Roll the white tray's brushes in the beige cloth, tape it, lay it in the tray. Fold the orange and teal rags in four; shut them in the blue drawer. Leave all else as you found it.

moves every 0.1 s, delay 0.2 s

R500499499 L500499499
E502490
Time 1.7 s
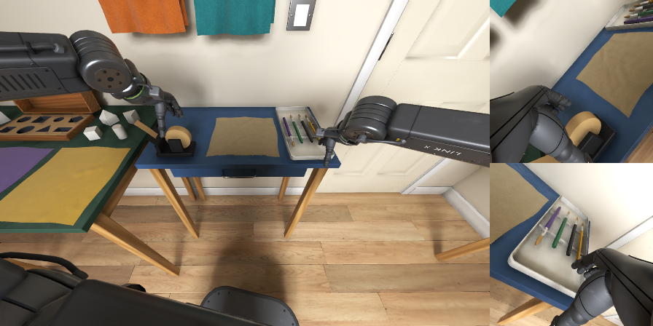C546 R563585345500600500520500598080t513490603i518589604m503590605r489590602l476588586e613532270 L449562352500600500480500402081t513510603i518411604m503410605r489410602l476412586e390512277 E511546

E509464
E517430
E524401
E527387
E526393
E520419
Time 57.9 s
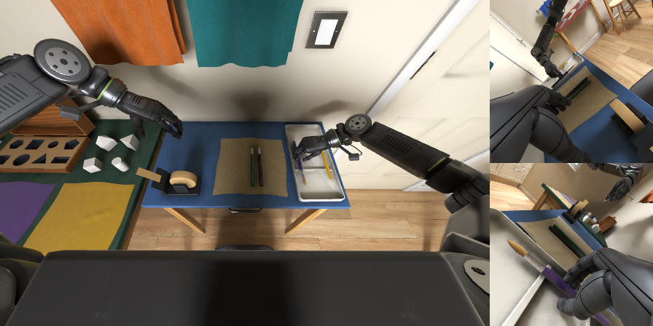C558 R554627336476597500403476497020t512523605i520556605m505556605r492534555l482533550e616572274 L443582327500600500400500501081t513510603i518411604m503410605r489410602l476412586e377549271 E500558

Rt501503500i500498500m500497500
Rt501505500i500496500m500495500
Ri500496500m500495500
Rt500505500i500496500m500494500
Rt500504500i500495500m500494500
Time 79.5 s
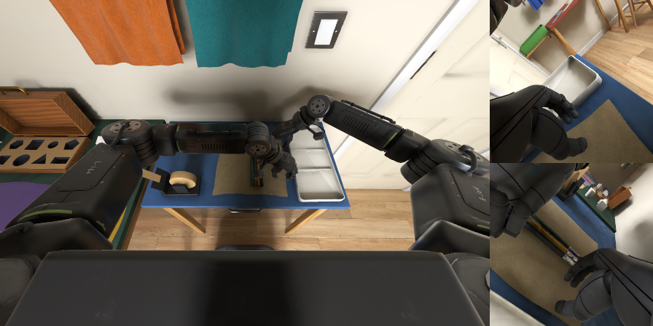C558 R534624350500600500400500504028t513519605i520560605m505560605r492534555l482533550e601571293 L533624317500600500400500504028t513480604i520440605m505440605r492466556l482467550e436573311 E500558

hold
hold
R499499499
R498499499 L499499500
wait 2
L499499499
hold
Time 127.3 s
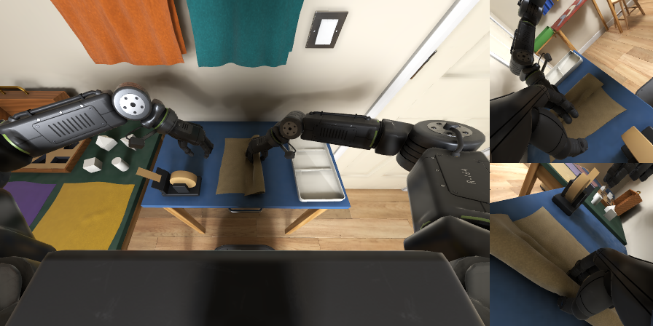C558 R512628336500600500400500505012t513526604i519550605m505551605r492536547l482535543e596564300 L466598323500600500400500501030t512482605i520439605m505439605r492467555l482467550e384554282 E500558

R500499499500500496500
R499498499500500493500
R498498499500500491500
R497497499501500489500
R497497499500500488500
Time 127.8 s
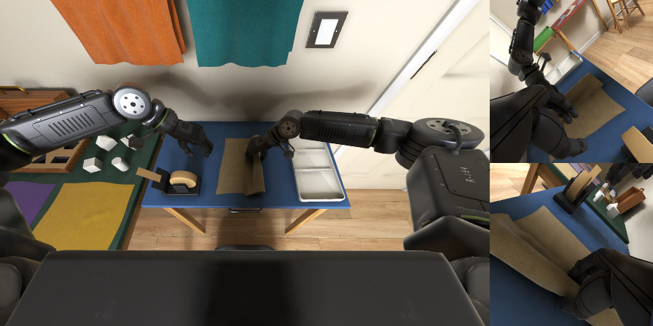C558 R512628336505600500400505505012t513526604i519550605m505551605r492536547l482535543e594562302 L466598323500600500400500501030t512482605i520439605m505439605r492467555l482467550e384554282 E500558

R497496499500500487500
R497497499500500487500
R496497499500500487500
R495498499500500487500
R495498499500500487500
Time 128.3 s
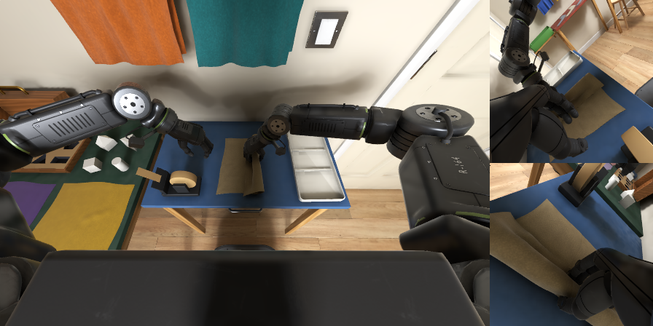C558 R511627336525597500403525505012t513526604i519550605m505551605r492536547l482535543e587558307 L466598323500600500400500501030t512482605i520439605m505439605r492467555l482467550e384554281 E500558

R495498499501500487500e476489511
R495497500501500488500e476489510
R495498499500500488500e476490509
R495498499500500488500
R495499499500500487500
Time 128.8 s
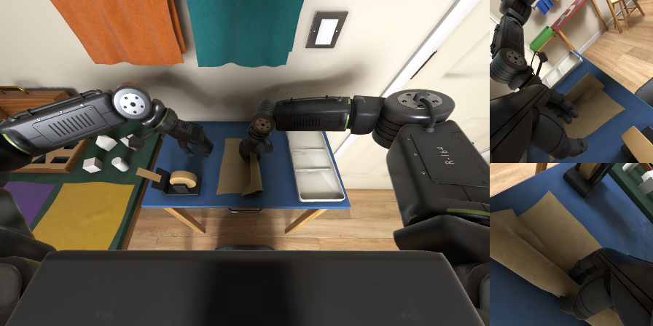C558 R509626336543590500410543505012t513526604i519550605m505551605r492536547l482535543e577553311 L466598323500600500400500501030t512482605i520439605m505439605r492467555l482467550e384554281 E500558

R495499499500500488500
R496499499500500490500
R498499498500500493500
R499500499500500496500
R500500499500500498500
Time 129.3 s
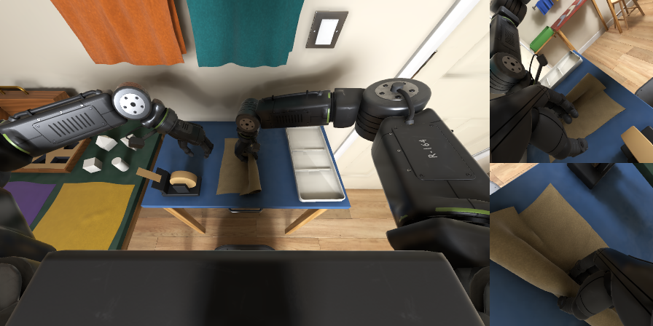C558 R508626336557582499418557504012t513526604i519550605m505550605r492536547l482535543e568551314 L466598323500600500400500501030t512482605i520439605m505439605r492467555l482467550e384554281 E500558

hold
hold
hold
hold
hold
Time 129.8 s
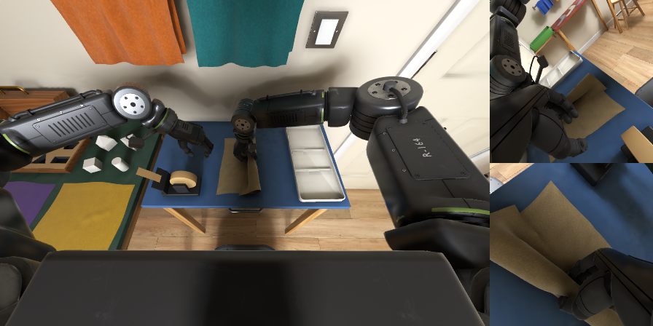C558 R508626336559581499419559504012t513526604i519550605m505550605r492536547l482535543e567551314 L466598323500600500400500501030t512482605i520439605m505439605r492467555l482467550e384554281 E500558

hold
hold
R500499499500500498500t501507498i500497499m500497499l500500501
R498499500t500497500i501507501m500507501r500499503l501498502
R497498500500500502500t500485501i501518501m500518501r500497505l500499504
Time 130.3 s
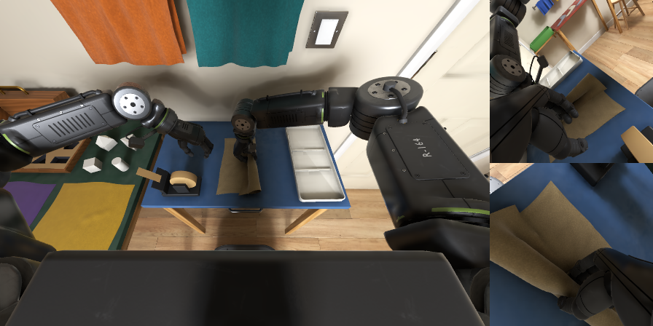C558 R507626336559581499419559504012t513526604i519550605m505550605r492536547l482535543e566551314 L466598323500600500400500501030t512482605i520439605m505439605r492467555l482467550e384554281 E500558

R496497500501500509500t499481501i500521500m500521500r500499504l500499504
R497497499501500513500t500483501r500500503l500499503
R497498499500500514500t500491500r500500502l500500502
R496499499500500512500i500506500m500504500
R495499500500500510500r500500502l500500501
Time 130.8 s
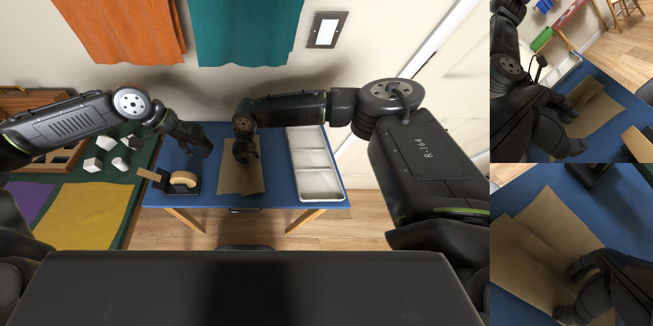C558 R506625336552586500414552505050t513508605i520570605m506571605r492534552l482533547e570552314 L466598323500600500400500501030t512482605i520439605m505439605r492467555l482467550e384554281 E500558

R495499499500500508500i500503500r500500502l500500501
R495499499500500508500m500499500
R495499499500500507500i500499500m500499500
R495498499500500506500r500500501l501499501
R495499499500500505500
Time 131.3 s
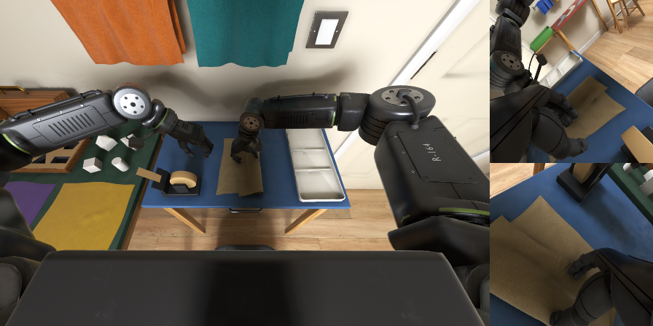C558 R503625336539592499408539505055t513506605i520574605m506573605r492534555l481534549e574555312 L466598323500600500400500501030t512482605i520439605m505439605r492467555l482467550e384554281 E500558

R495499499500500505500
R496499499500500504500
R496499499500500503500
R496499499
R496499499
